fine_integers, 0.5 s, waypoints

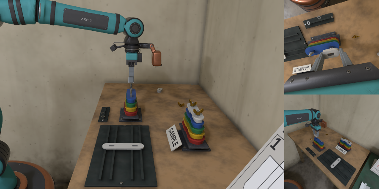R 612 281 166, 0 0 -100, -20 98 0, 48. Camera 830 -779 465, -15 93 -33, 99 17 3
61193,28134,16563,3197,-31221,-15,4753

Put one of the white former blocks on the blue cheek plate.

61268,28079,15404,3191,-31229,-21,3670
